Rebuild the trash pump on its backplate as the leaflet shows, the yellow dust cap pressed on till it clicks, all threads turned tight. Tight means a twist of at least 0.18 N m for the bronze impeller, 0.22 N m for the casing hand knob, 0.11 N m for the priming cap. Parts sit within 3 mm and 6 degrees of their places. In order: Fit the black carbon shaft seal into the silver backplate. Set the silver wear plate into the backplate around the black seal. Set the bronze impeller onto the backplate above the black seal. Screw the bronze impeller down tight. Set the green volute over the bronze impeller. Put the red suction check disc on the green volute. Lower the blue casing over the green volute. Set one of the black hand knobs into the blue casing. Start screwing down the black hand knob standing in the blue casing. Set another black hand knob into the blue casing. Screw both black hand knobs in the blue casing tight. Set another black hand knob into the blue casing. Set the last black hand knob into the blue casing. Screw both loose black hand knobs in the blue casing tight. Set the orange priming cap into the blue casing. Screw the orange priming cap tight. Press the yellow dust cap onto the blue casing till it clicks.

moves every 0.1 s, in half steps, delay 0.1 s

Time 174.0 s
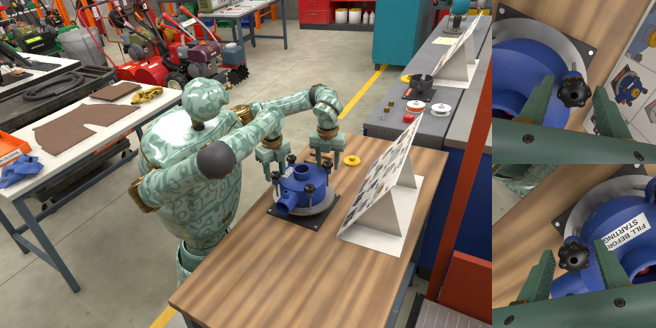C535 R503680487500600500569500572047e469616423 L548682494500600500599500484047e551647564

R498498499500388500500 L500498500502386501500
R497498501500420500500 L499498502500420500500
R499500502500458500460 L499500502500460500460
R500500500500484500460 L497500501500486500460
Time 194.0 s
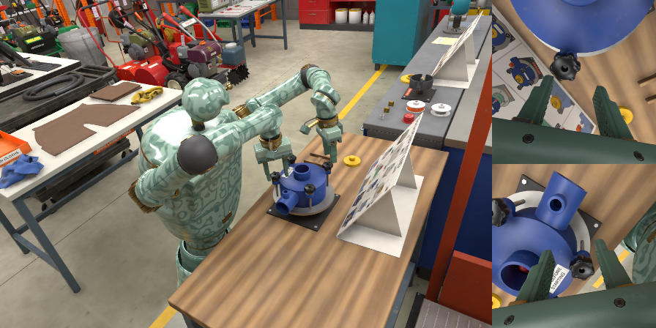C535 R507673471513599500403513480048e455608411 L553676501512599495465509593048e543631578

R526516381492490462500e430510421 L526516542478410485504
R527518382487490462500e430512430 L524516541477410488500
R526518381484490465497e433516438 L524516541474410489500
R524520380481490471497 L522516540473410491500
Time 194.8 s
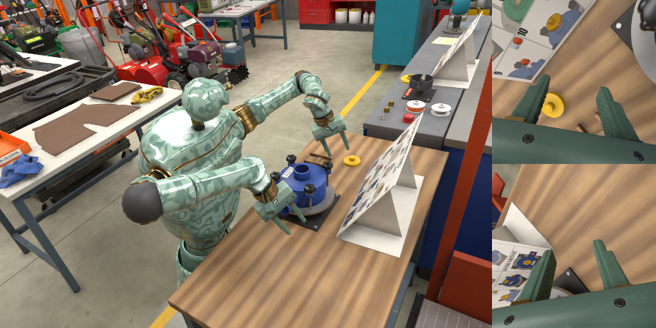C535 R517682421553584487420544460045e431617386 L563683519537592491408536485057e537644596

R518524377476494504500e484512488 L522516542464412496503
R518524379477494511500e494512490 L522518545462414495500
R516524378479494516500e502524487 L524518546460416496500
R513526379479494519500e508536484 L525520548458418495500
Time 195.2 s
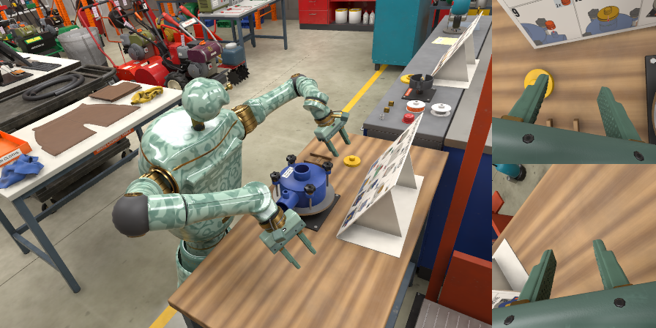C535 R520687396550583476421533449045e429621383 L568687528545589493438526426060e532650604

R513528379483494521500e516540486 L525518548461424494500
R515526380486494520500 L524514546465438494500
R515526380488496521500e531536495 L516510535476458495500
R517524381488494519500e535538497 L507504517488480496500
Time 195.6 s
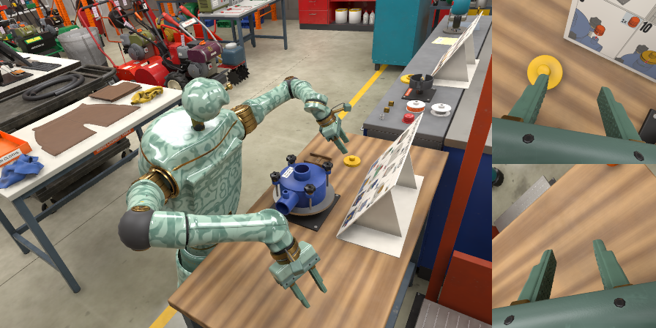C535 R523693371539586469420516443045e433629381 L574690537552585493482503402060e525654611

R517524381489494517500
R517522381491494513500
R516520392493494510500
R514516409496496504500
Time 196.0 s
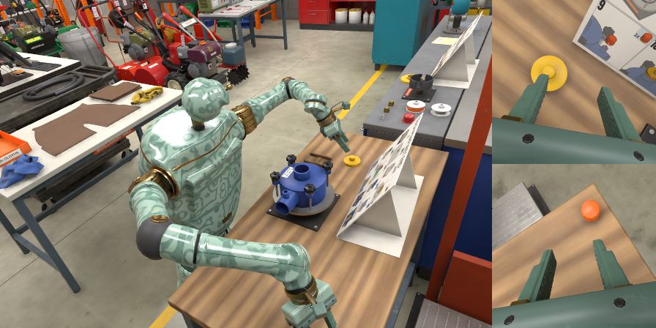C535 R526698346530589465421503439045e441637381 L574691538553584494487500401060e525654611

R511510438496498503500
R507502472
hold
R502496501 L499500502
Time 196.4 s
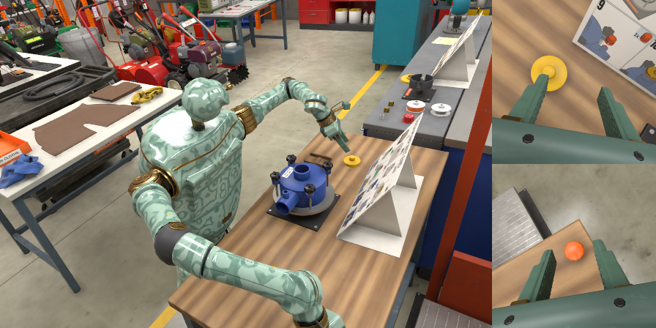C535 R528700335529589464422500437045e446641383 L574691538553584494487501401060e525654611

hold
R502508501
R504522502
R504536500499500497500
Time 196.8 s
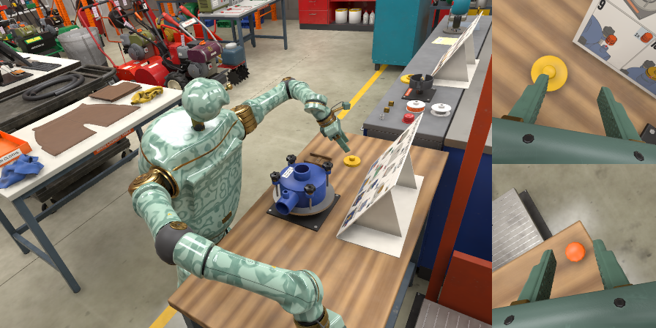C535 R528701335529588463422500437045e446642383 L574691538553584494487501401060e525654611

R504542500
R503540499
R502534501
R499524502
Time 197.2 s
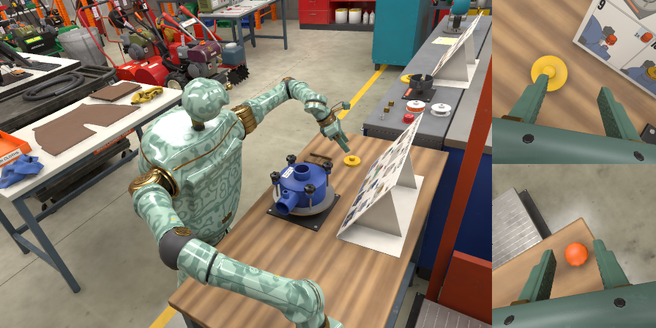C535 R529710335530588463422500438045e447647383 L574691538553584494487501401060e525654611

R499514502
hold
hold
R499498502500500500460
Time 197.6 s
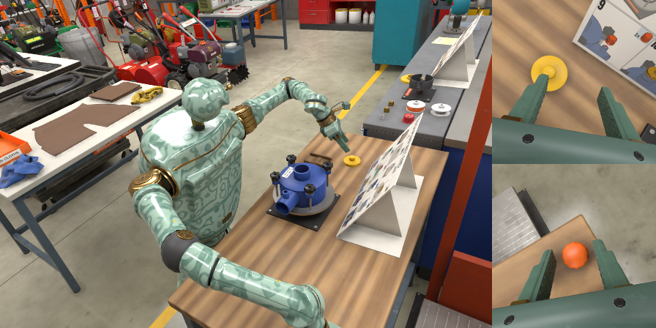C535 R529713335530588463422500437045e447648383 L574691538553584494487501401060e525654611

R498498499500500500460
R498498499500500500471
hold
hold
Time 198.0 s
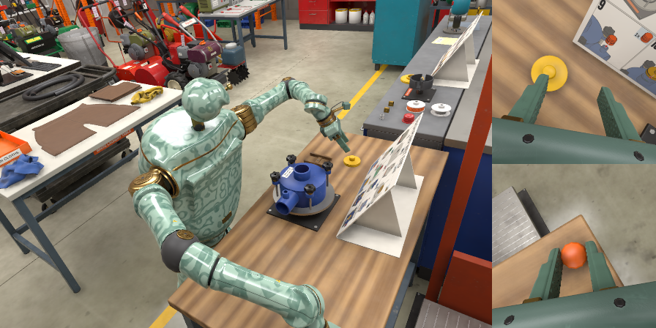C535 R529712335530588463422500437028e447648383 L574691538553584494487501401060e525654611

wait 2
R499472502
R498444504500498500500
R497414514500492500500
R494400530500486500500
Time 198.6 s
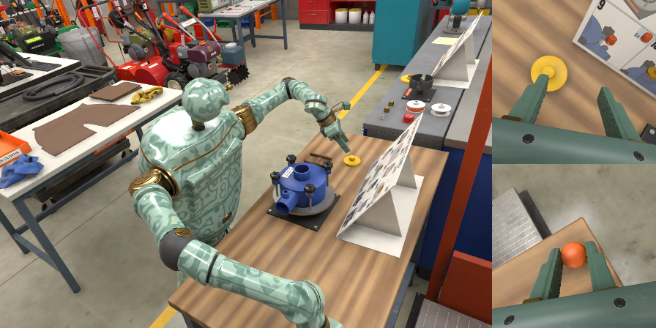C535 R529705335530588463423500437028e445643382 L574691538553584494487501401060e525654611

R489396553500482500500
R485406571502480501500
R481418587502478501500
R481430598502476501500
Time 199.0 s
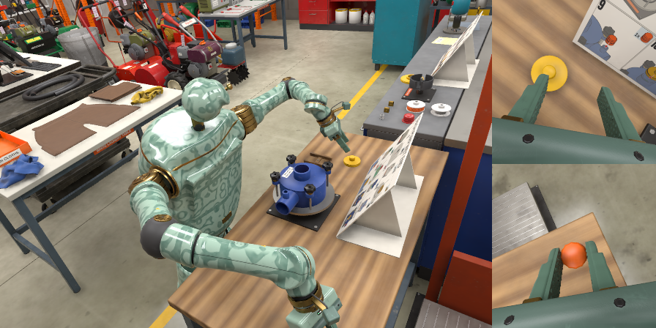C535 R527685347535588467432500427028e436630382 L574691538553584494487501401060e525654611

R479440606502474501500e457450505
R479446610502472501500
R477452614499472502500
R476458615501470503500
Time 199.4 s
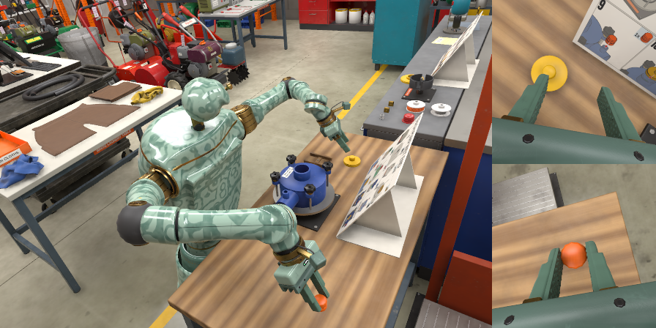C535 R523672369541588474446500416028e427621383 L574691538553584494487501401060e525654611

R478462616502470501500
R477466618502470501500
R476470620502470501500
R476474620502470501500
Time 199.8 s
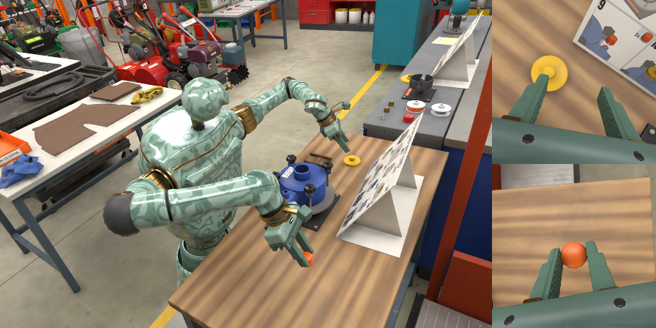C535 R518665393545588483465499406028e423616385 L574691538553584494487501401060e525654611

R475478622502470501500
R475480622502470501500e506476519
R477482623502472501500e512474521
R476484624502472501500e517474524
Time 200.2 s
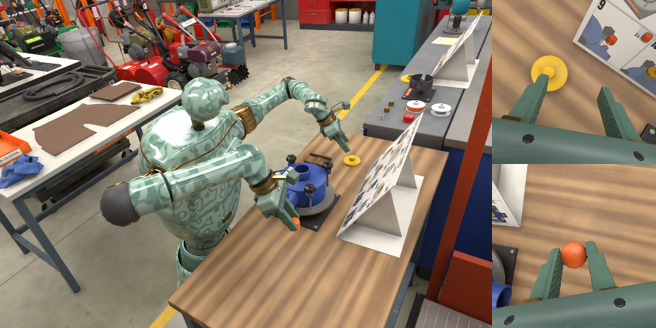C535 R513660417547588492485499401028e424611388 L574691538553584494487501401060e525654611

R474488623502474501500
R474492623502474501500
R474496623502476501500
R476502620503478499500
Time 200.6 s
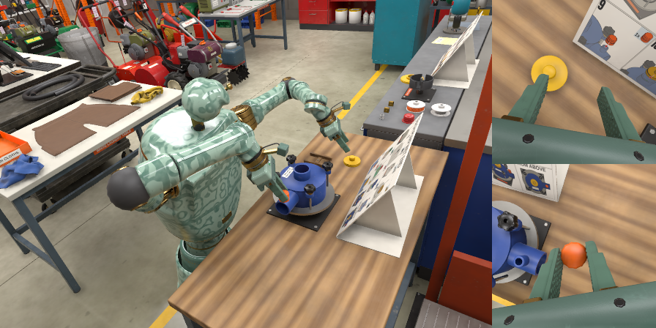C535 R508658443547588501504499400028e430605395 L574691538553584494487501401060e525654611

R479510606503482499500
R481520582502488501500
R489530550502492501500
R496536522
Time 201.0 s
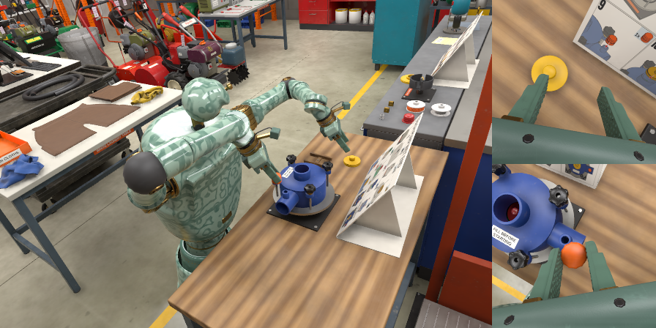C535 R504661462547588506514499401028e437603401 L574691538553584494487501401060e525654611

R498526504
hold
hold
R499498502
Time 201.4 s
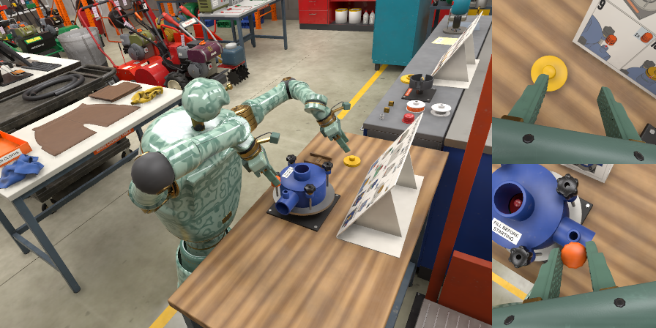C535 R504665463547588507515500401028e439604400 L574691538553584494487501401060e525654611

hold
hold
R512508504
R526518506
R532526507e529504514
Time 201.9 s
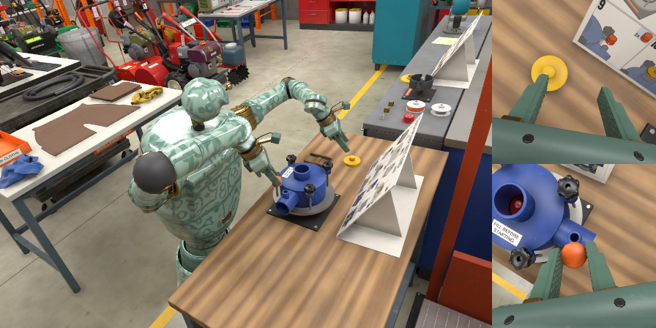C535 R507667464547588507515500401028e442605401 L574691538553584494487501401060e525654611

R530526506
R518526504
R506528501
R500528500
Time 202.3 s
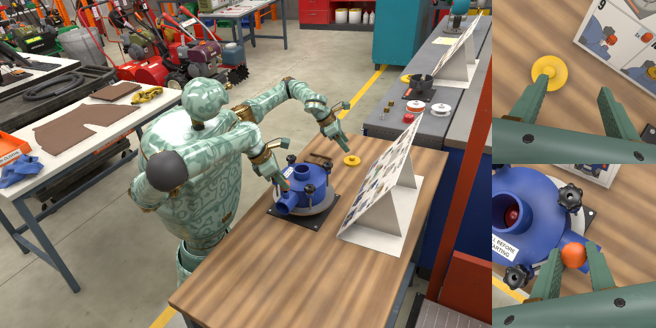C535 R511673465547588507515500401028e446606403 L574691538553584494487501401060e524654611

R497526501
R497516501
hold
hold
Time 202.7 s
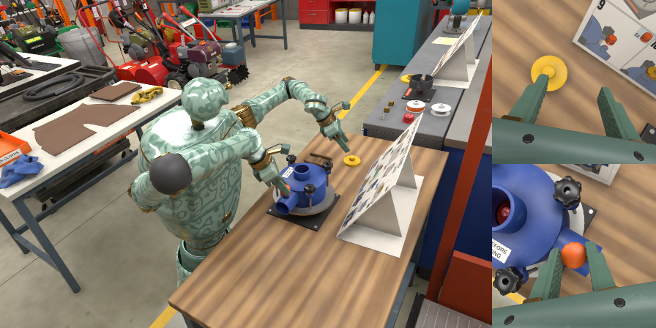C535 R511676465547588507515500401028e447608403 L574691538553584494487501401060e524654611

R497502501500500500515
R498500499499496502500
R497502501490484511500
R498500499481468520500
R497500501476452530500
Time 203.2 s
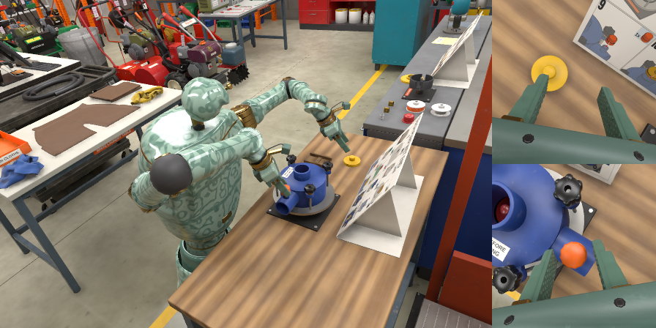C535 R511677464542591506523496403043e449607404 L574691538553584494487501401060e524654611

R497500501475442537500
R497502501478436540500
R496502500482432540500
R496500500486426533500
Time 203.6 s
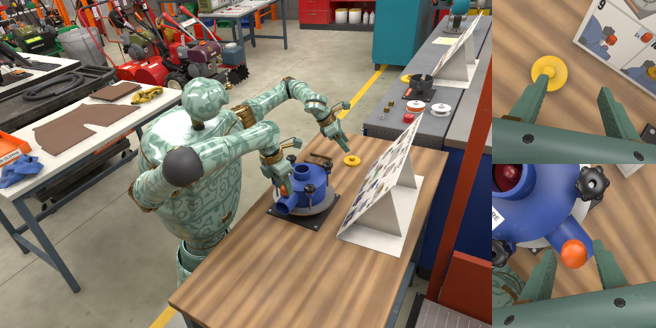C535 R511677464515599503562493422043e457608411 L574691538553584494487501401060e525654611

R497498501491420522500
R497500501495414511500
R498500499498410504500
R498500499500408500500
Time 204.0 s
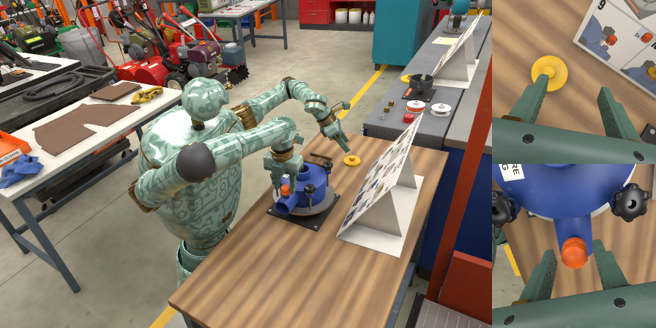C535 R510677465500600499595500469043e460610414 L574691538553584494487501401060e524654611

R500500500502406501500
R500500500500406500500
R500500500500406500500
R497500501500406500500
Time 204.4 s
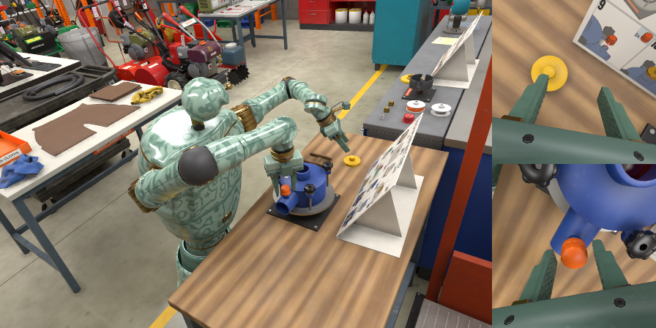C535 R510677464500600499594500535043e461612413 L574691538553584494487501401060e524654611

R498500499502410501500
R500500500500422500500
R500500500500438500500
R499500502500464500500
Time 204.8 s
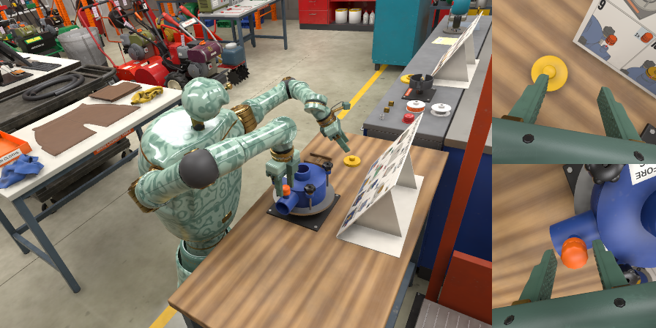C535 R510678464500600500557500582043e461613412 L574691538553584494487501401060e524654611

R497498501500488500460
R497498501500500500460
R500500500500500500468
hold
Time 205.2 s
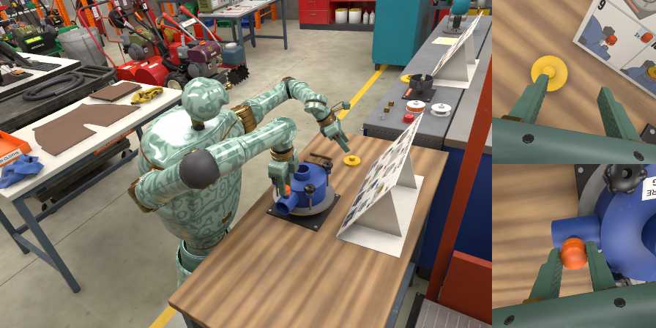C535 R510678464500600500548500588029e461613412 L574691538553584494487501401060e524654611

hold
hold
R499500502500548500500e499494506
R499502502500596500500
R499502502500618500500
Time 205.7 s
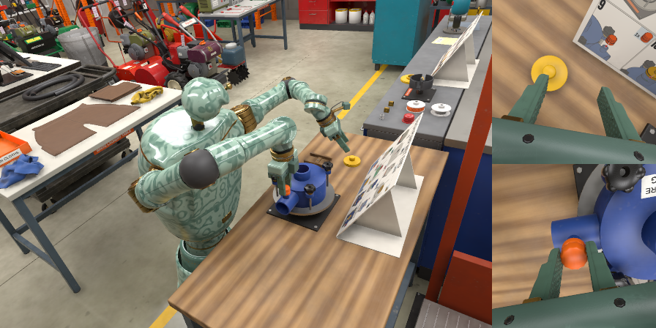C535 R510678464500600500566500575029e461612413 L574691538553584494487501401060e525654611

R500502500498618499500
R502502501498620499500
R502502501498620499500e496490507
R502502501500620500500
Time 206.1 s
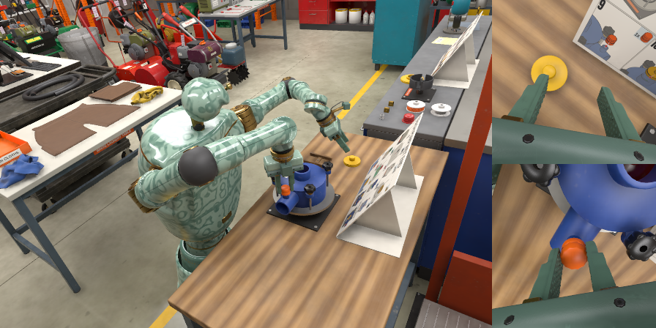C535 R510678464500600500600500499029e461611414 L574691538553584494487501401060e524654611

R502502501498618499500
R503502499498618499500
R503502499498620499500
R503502499499620497500e494488508
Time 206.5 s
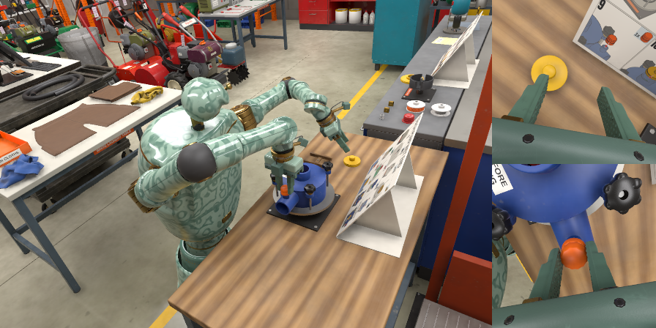C535 R510678464499600500565500424029e460609415 L574691538553584494487501401060e524654611

R503502499499620497500
R503502499498618499500
R502502496498618499500
R502502496496620498500
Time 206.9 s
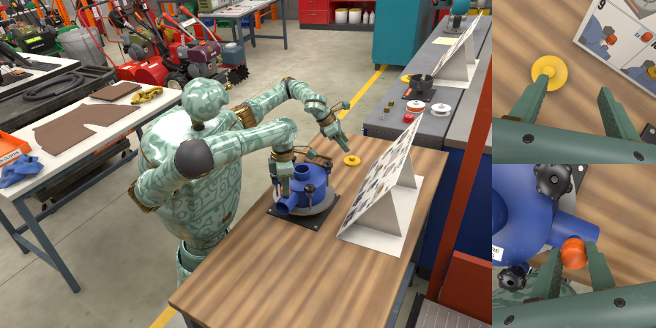C535 R510678464500600501485501401029e459607416 L574691538553584494487501401060e525654611

R502502496496620500500e492482516
R502502496497618501500
R499502497497618501500
R499502497497620501500
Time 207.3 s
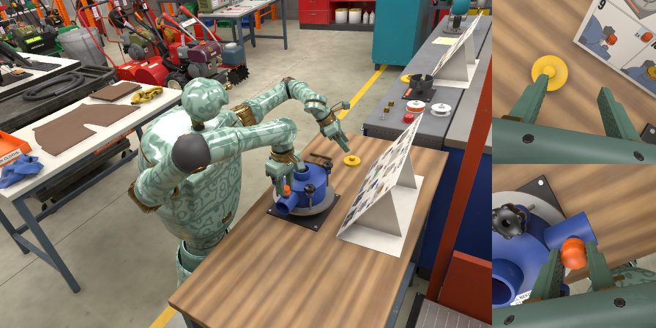C535 R510678464500600501416501446029e457604419 L574691538553584494487501401060e525654611

R499502497497620501500
R499502497497620501500e491478527
R499502497497612501500
R499502497497572501500
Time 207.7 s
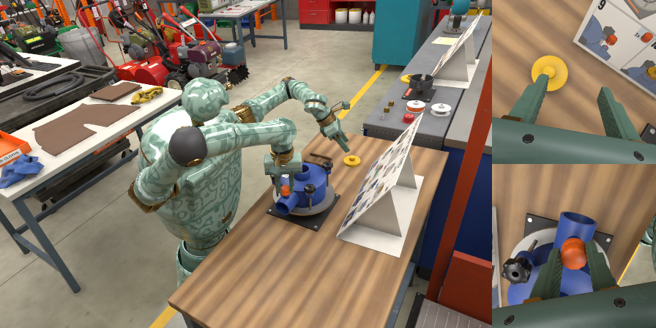C535 R510678464501600501404501529029e455600423 L574691538553584494487501401060e525654611

hold
R499502497499504502500
hold
R499502497499500502515
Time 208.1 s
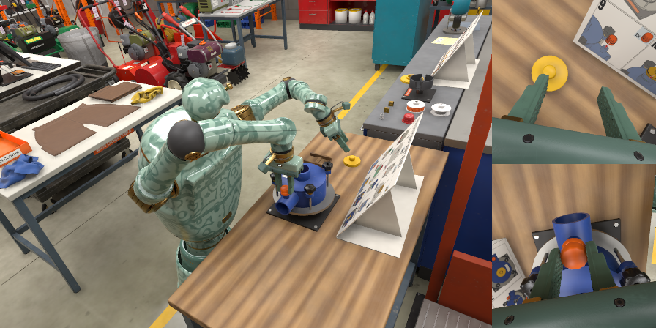C535 R510678464501600500413500549029e455599424 L574691538553584494487501401060e525654611

hold
hold
hold
R497498501500492500500
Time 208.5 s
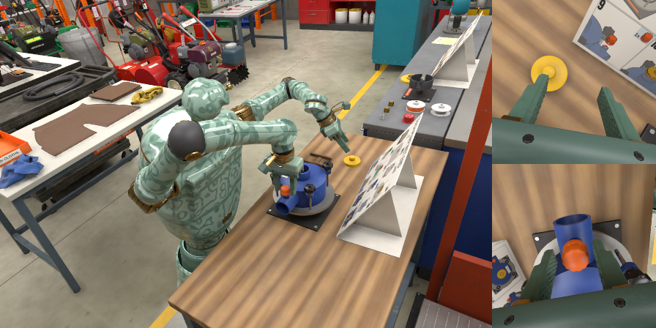C535 R510678464500600500413500549044e455600424 L574691538553584494487501401060e525654611

R499498502500454500500
R499498502500412500500
R499498502500390500500
R500498500500388500500
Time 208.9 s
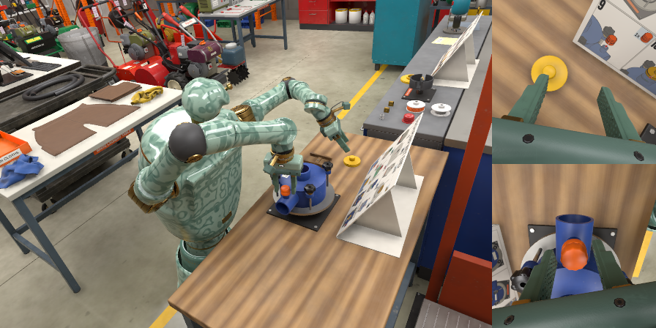C535 R510678464500600500400500509044e456602421 L574691538553584494487501401060e525654611

R500498500502388501500
R500500500502386501500
R499500502500386500500
R499500502500386500500
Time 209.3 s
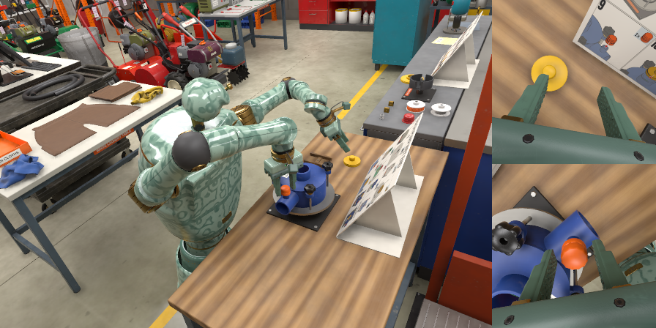C535 R511678464500600500425500434044e458606418 L574691538553584494487501401060e525654611

R499498502500386500500e504508493
R500500500502386501500
R499498502502388501500
R499498502500388500500
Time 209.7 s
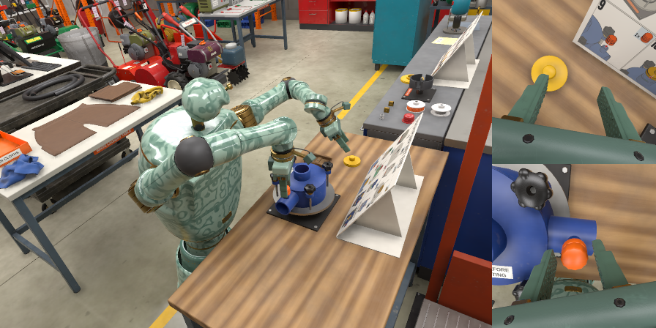C535 R511678464500600500497500400044e459608416 L574691538553584494487501401060e524654611

R500500500500386500500
R499500502502386501500
R497500501502386501500
R497500501500386500500
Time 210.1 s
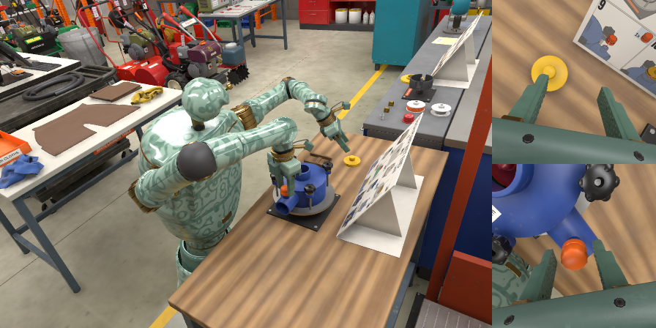C535 R511678465500600500571500429044e461610414 L574691538553584494487501401060e525654611

R498498499500386500500
R500498500500388500500e501502498
R500500500502388501500
R497500501502386501500
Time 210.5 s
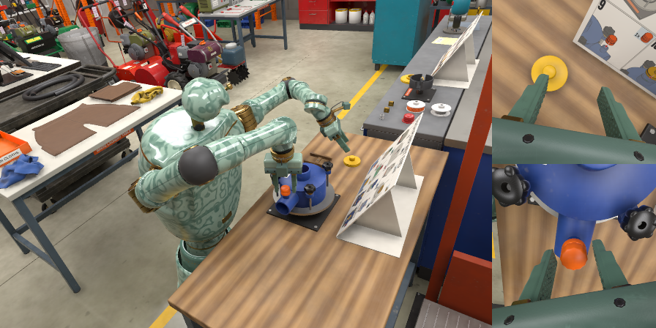C535 R511678465501600499600499503044e461611413 L574691538553584494487501401060e524654611

R497500501500386500500
R497498501500386500500
R498498499500386500500
R498498499500394500500
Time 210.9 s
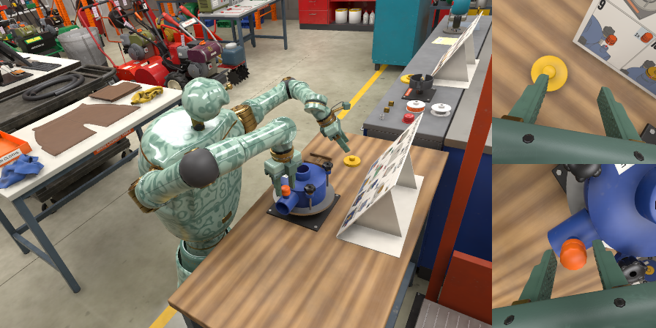C535 R510678465501600500566500575044e461613412 L574691538553584494487501401060e524654611

R498500499499424502500
R500500500499460502460
R499500502500486500460
R497500501500496500460
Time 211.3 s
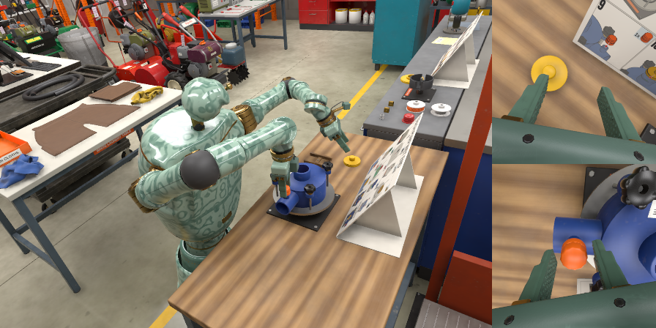C535 R510678464500600499525501597031e462613412 L574691538553584494487501401060e524654611

R497498501500500500490
R499498502500508500490
R499498502500546500490
R499500502500588500500e497492505
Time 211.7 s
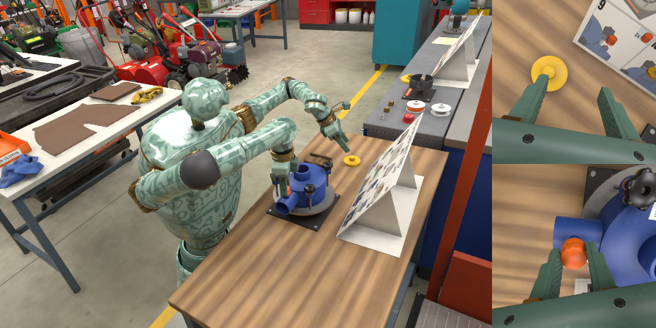C535 R510678464500600499529500596029e462613412 L574691538553584494487501401060e524654611

R499500502500610500500
R499500502500614500500
R499500502498616499500
R499500502498616499500
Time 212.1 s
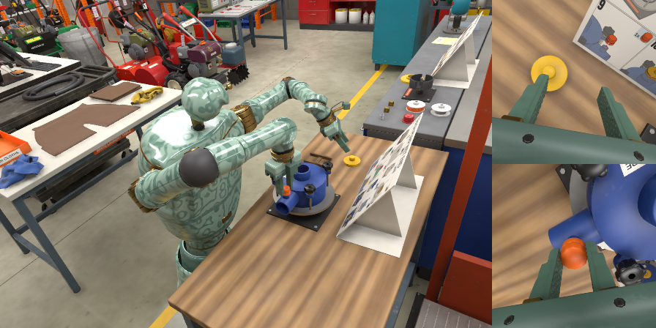C535 R510678464500600500588500548029e461612413 L574691538553584494487501401060e524654611

R501500503498616499500
R501500503498616499500
R501500503498614499500e496488509
R501500503498614499500
